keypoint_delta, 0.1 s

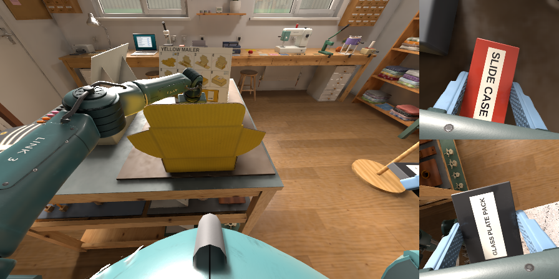R 439 248 146, 0 96 27, 100 0 -1, 72. L -81 359 581, -10 91 40, 98 1 22, 57. Base. Head 0 42. Camera 409, 0 67 74, 100 0 0

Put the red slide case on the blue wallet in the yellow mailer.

R500500500508499500492499500 L499481500492500498508500502 B500500500
